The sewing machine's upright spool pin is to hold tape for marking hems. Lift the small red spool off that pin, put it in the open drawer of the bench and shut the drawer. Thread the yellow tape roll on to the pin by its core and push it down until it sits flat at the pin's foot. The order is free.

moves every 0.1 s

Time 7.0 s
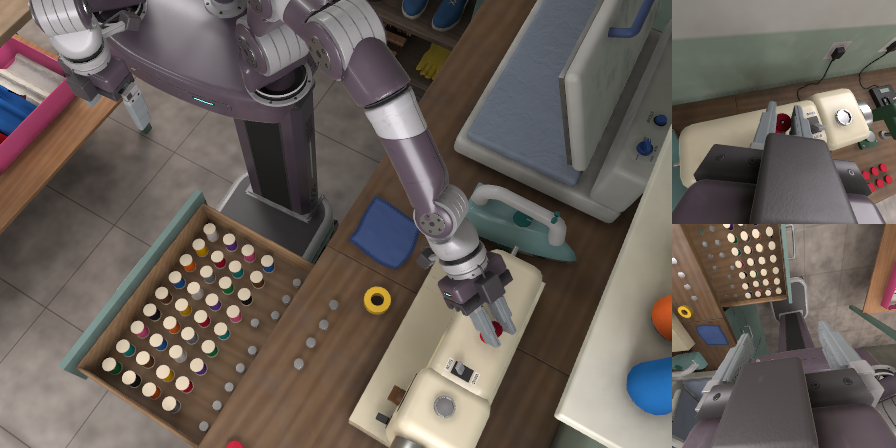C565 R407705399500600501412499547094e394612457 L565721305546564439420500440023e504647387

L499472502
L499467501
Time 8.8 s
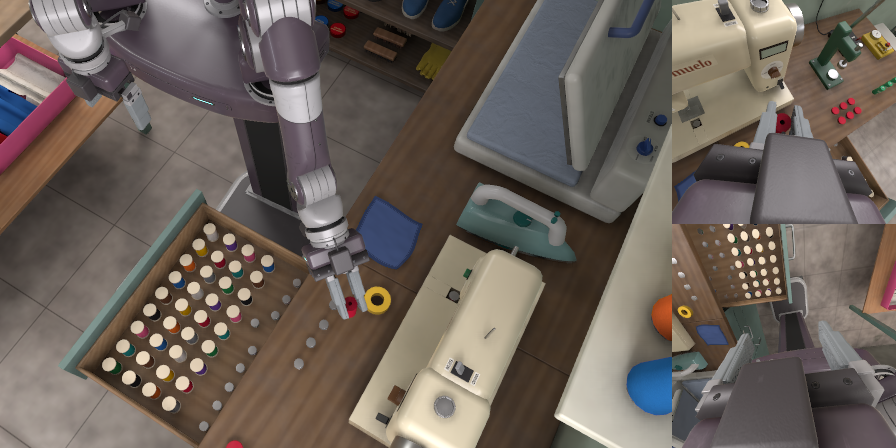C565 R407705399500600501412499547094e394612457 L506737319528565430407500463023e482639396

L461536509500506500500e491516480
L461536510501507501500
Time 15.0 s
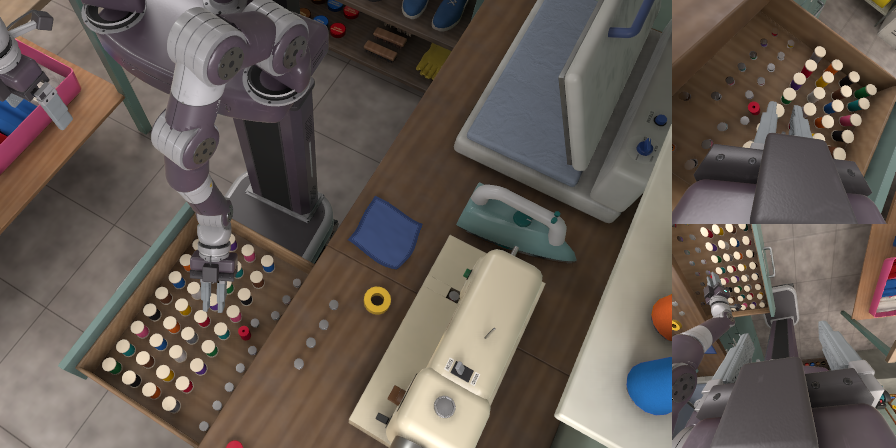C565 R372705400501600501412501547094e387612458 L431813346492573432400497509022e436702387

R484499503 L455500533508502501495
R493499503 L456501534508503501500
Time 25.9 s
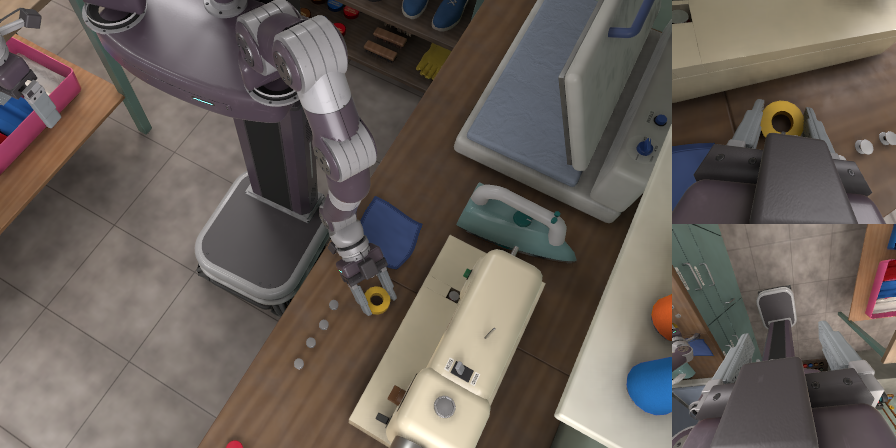C565 R369705401500600501412500547094e386612458 L526807344540564435415500447055e504701378

hold
hold
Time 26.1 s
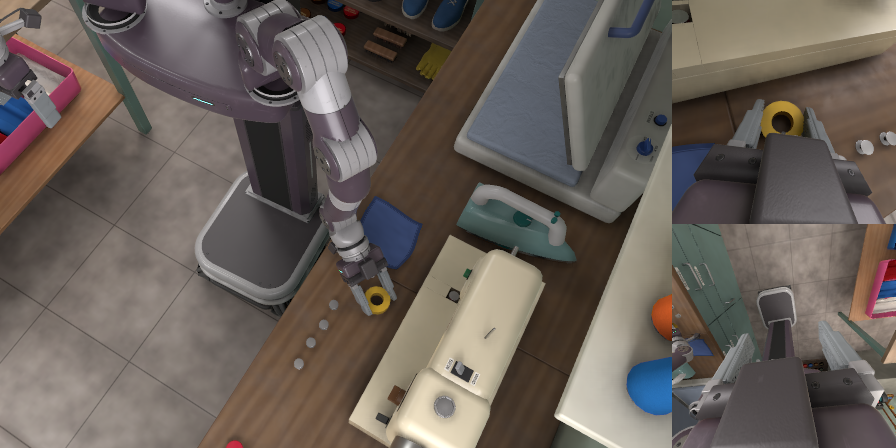C565 R369705401500600501412500547094e386612458 L526808344540564435415500447055e504701378

L499491501500500500492
L499482501
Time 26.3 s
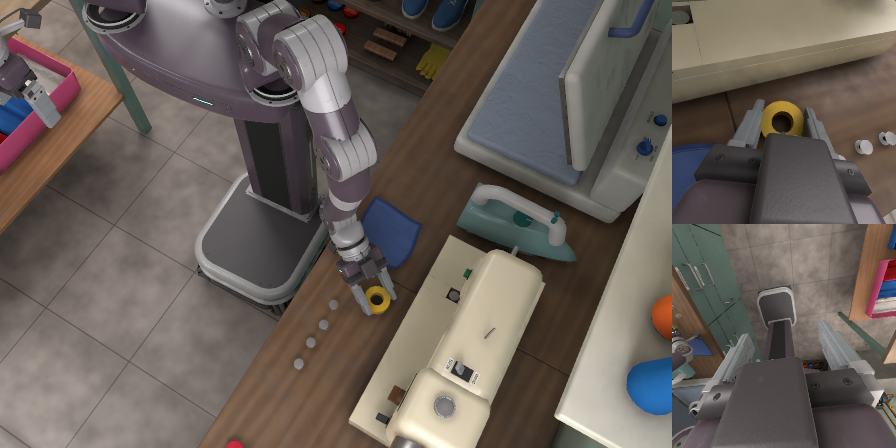C565 R369705401500600501412500547094e386612458 L526806344540564435415500447055e504700378

L500474501
L501468500
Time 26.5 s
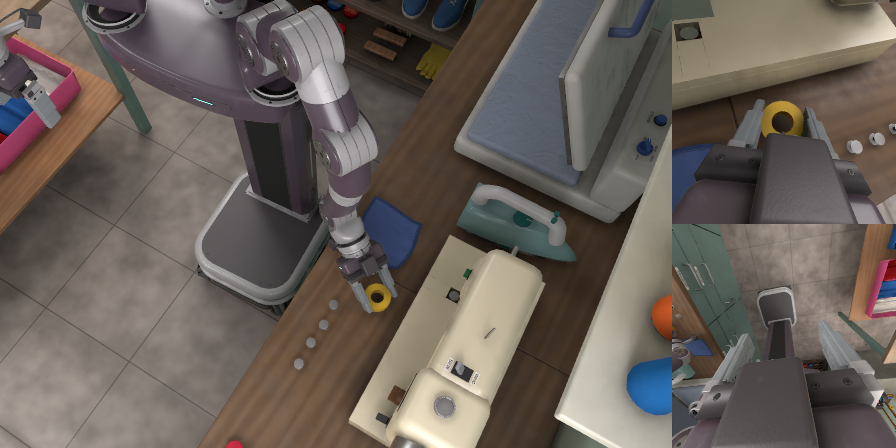C565 R369705401500600501412500547094e386612458 L526801344540564435415500447055e504695378

L502462497
L504457495
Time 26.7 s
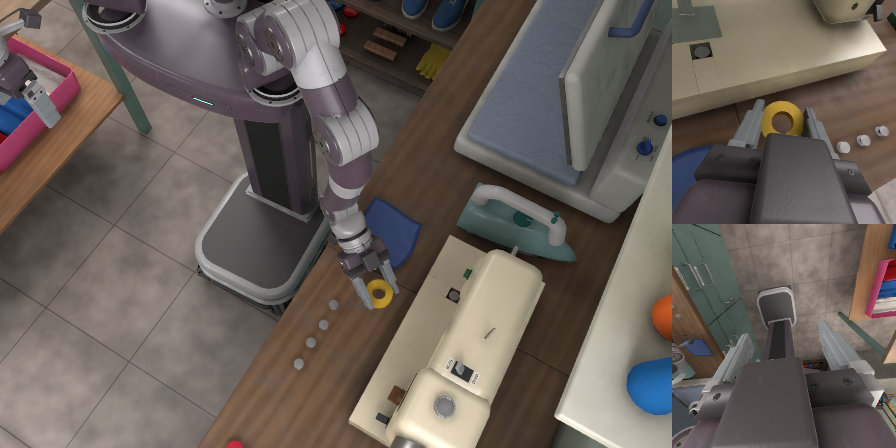C565 R369705401500600501412499547094e386612458 L526793344540565435415500447055e504686379

L505452493
L506448492
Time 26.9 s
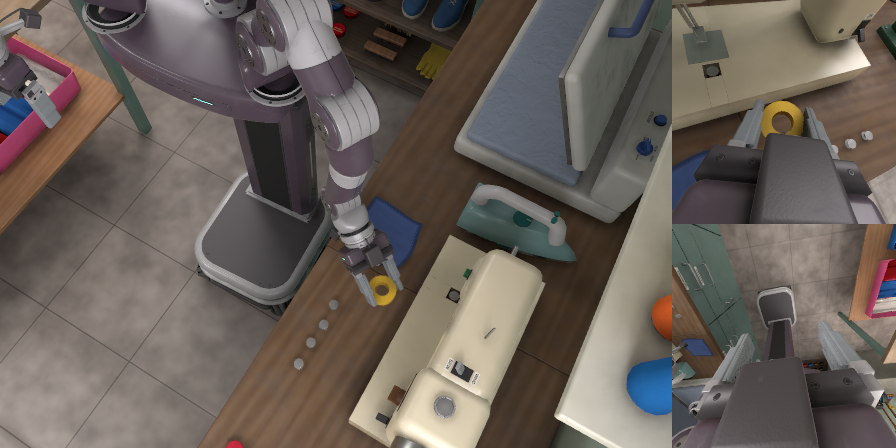C565 R369705401500600501412499547094e386612458 L527783342540565435415500447055e504676380

L507446491
L506446492500499500500
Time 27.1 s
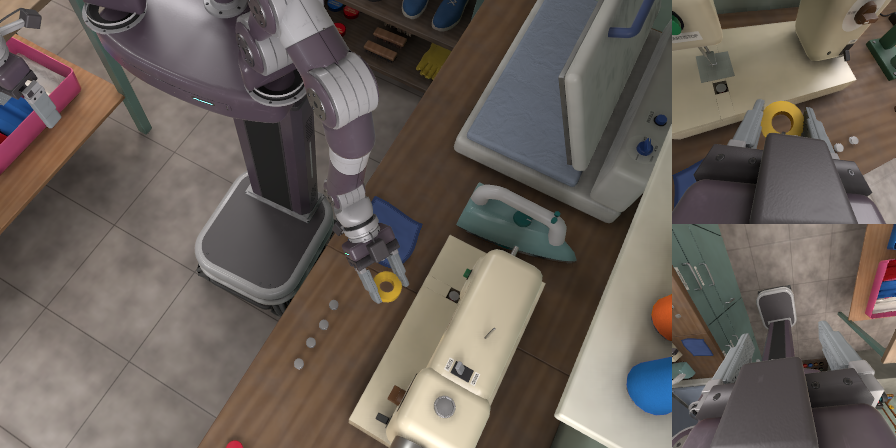C565 R369705401500600501412499547094e386612458 L529769340540565435415500447055e501659384

L506446492
L507447491
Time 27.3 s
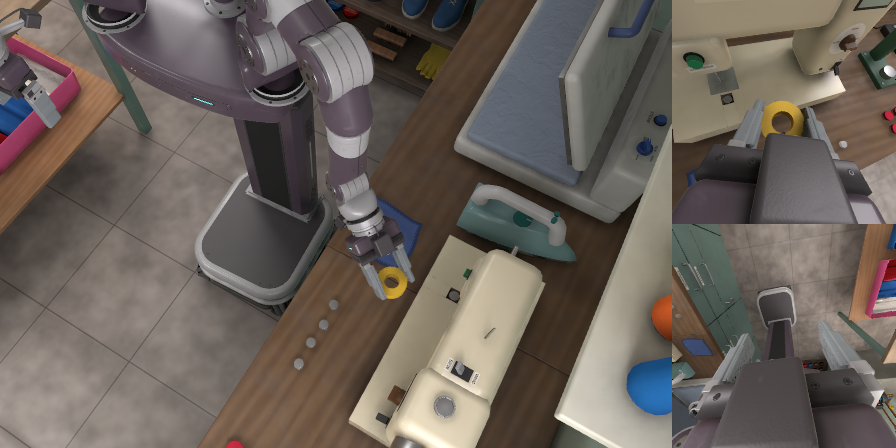C565 R369705401500600501412499547094e386612458 L530760338541565435415500447055e500654386

L507446491
L507446491
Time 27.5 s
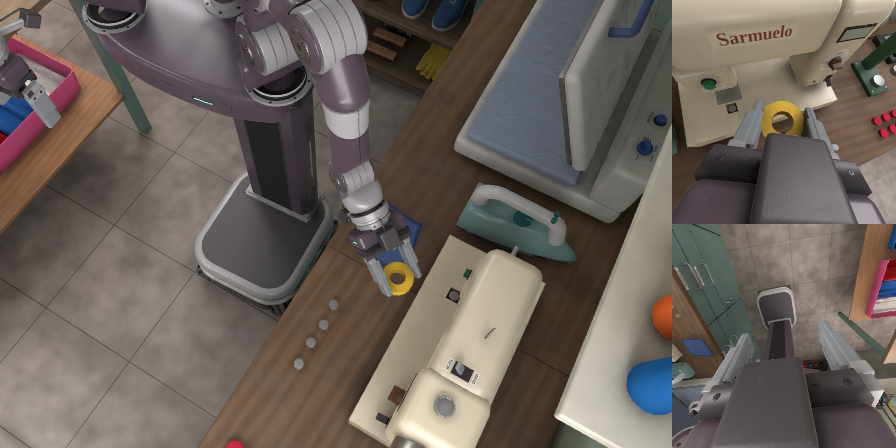C565 R369705401500600501412499547094e386612458 L532749336541565435415500447055e497645391

L509447490
L511448488500499499500
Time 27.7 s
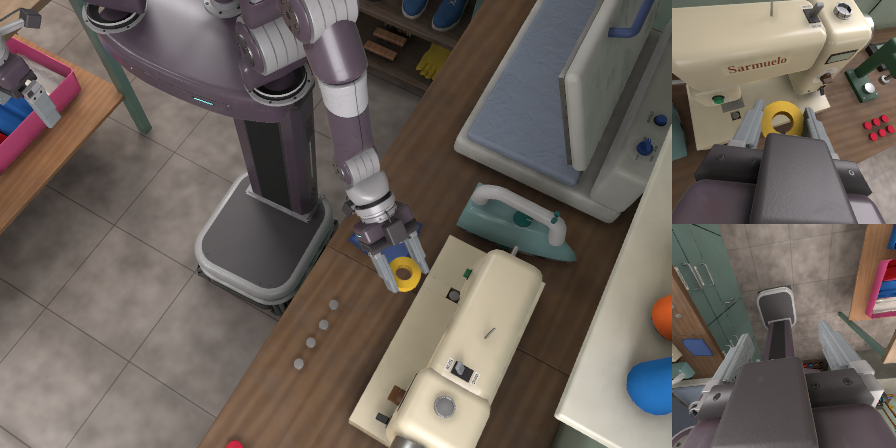C565 R369705401500600501412499547094e386612458 L534738334541565435415500447055e494637396

L515450484
L519454481500499500500
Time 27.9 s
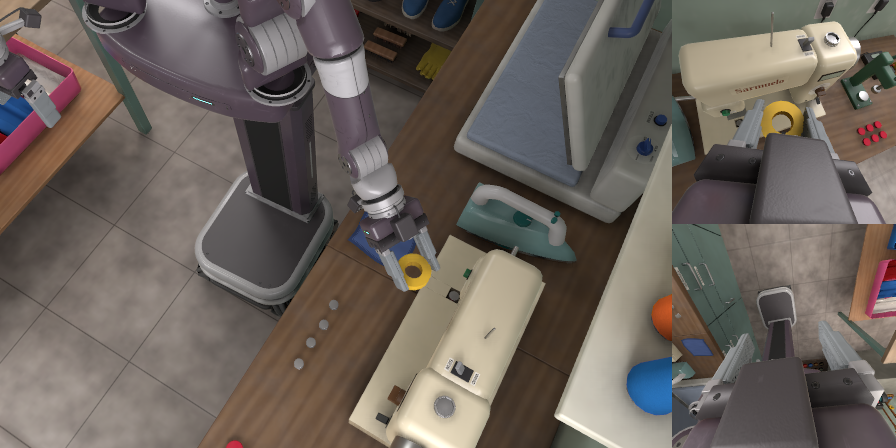C565 R369705401500600501412500547094e386612458 L537727330542564436416500446054e492631400

L525462476500498500500
L531471472499497500500
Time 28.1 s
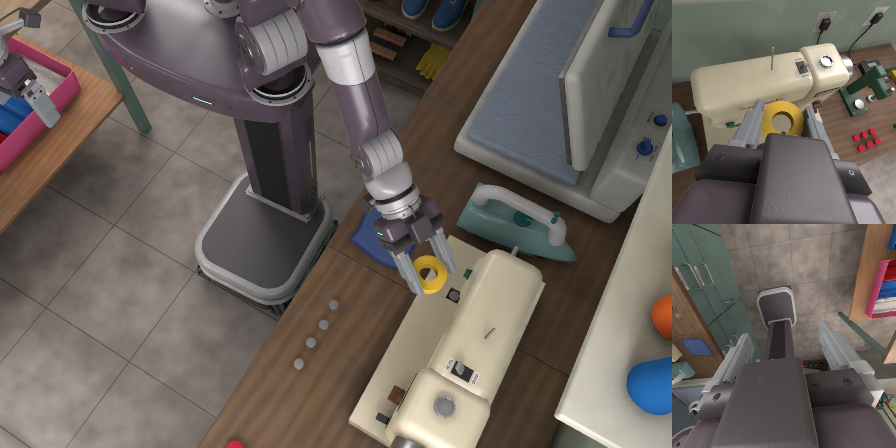C565 R369705401500600501412500547094e386612458 L542718325542565437417500445054e492629400

L537482469499497500500
L539492467499498499500
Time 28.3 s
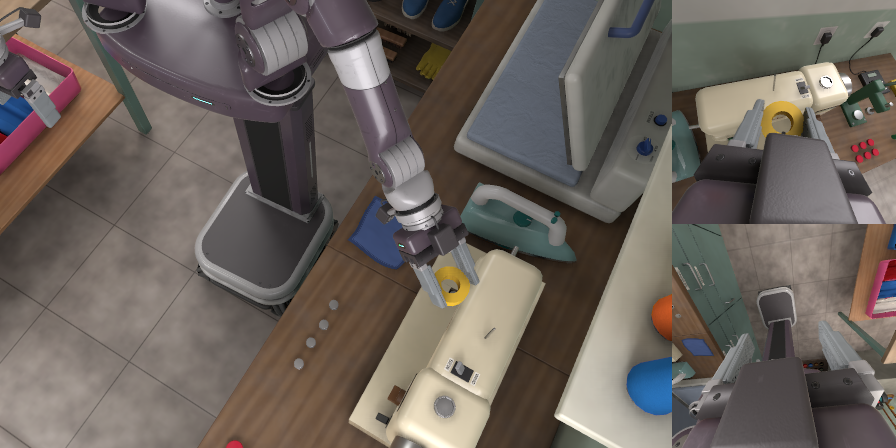C565 R369705401500600501412500547094e386612458 L550714318543565437418500443054e495630397

L536498470499498499500
L531500475499498499500
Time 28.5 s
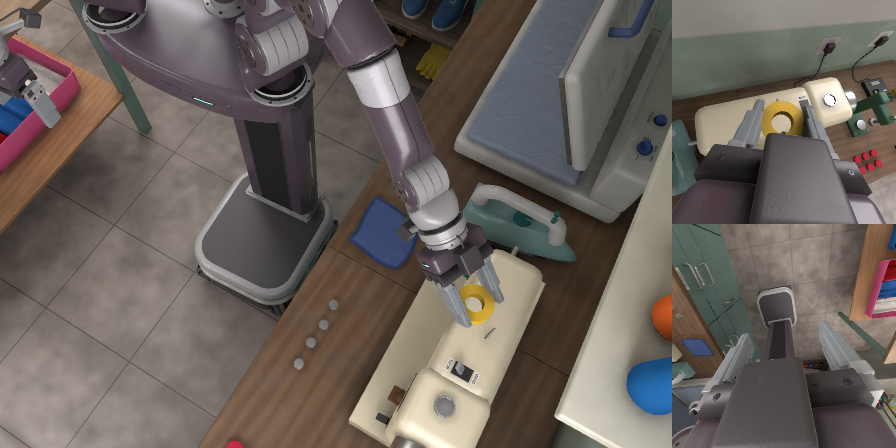C565 R369705401500600501412500547094e386612458 L558714311544565438419500442054e500634391

L522499483
L513498490499499499500
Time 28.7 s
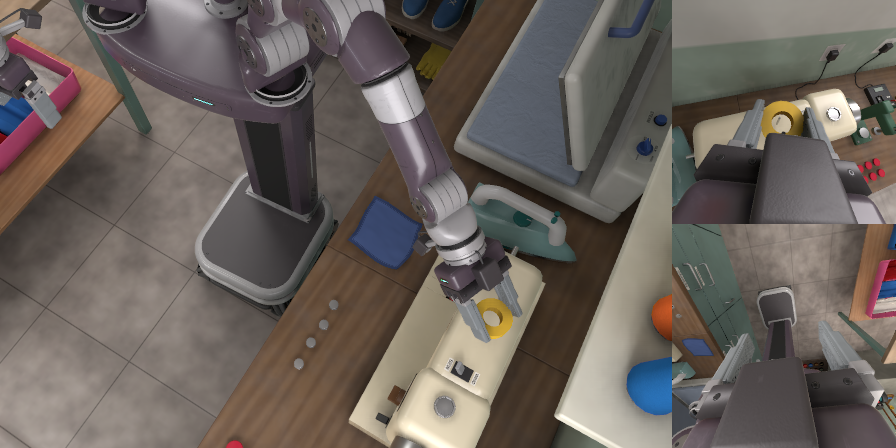C565 R369705401500600501412500547094e386612458 L564715306545564438419500441054e504638387

L506498497
L502499500
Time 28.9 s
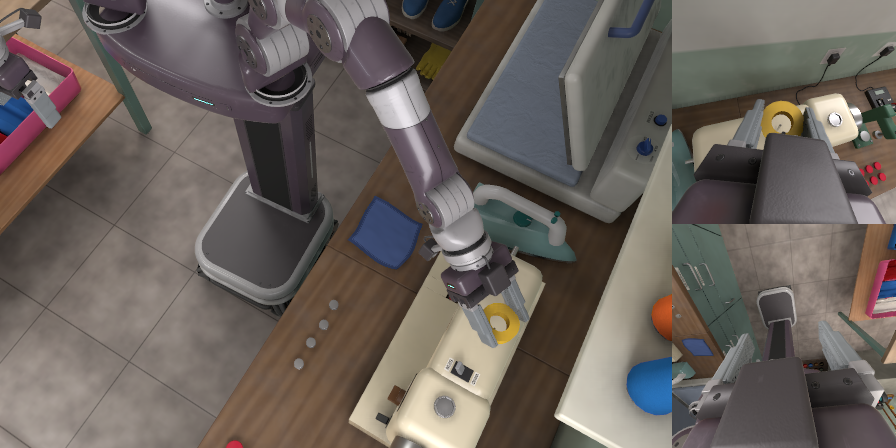C565 R369705401500600501412500547094e386612458 L565714305546564438419500441054e504638387

hold
hold
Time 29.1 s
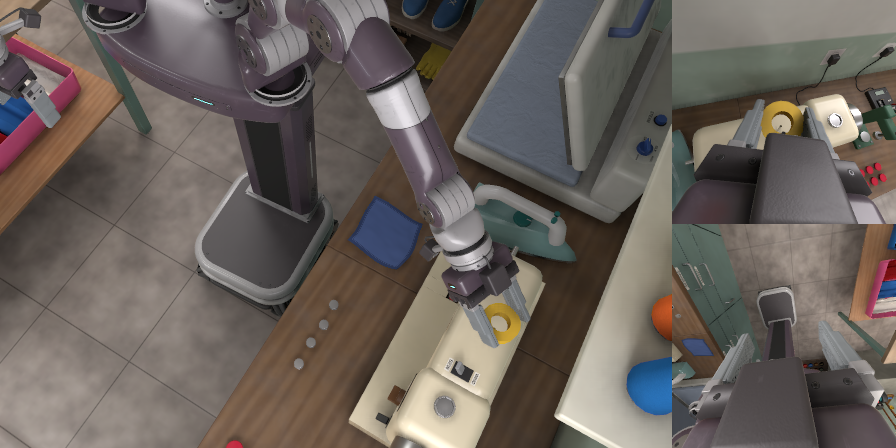C565 R369705401500600501412500547094e386612458 L565714305546564438420500441054e504638387

hold
L499506500
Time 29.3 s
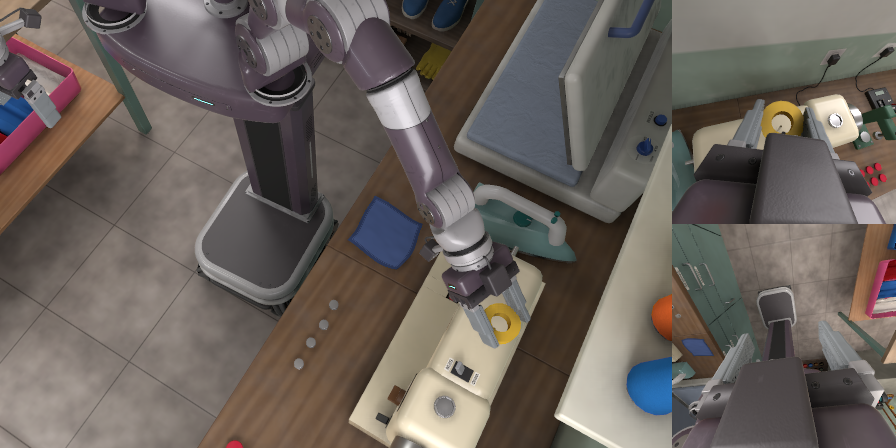C565 R369705401500600501412500547094e386612458 L565714305546564438420500441054e504638387

L500512499
L500517499
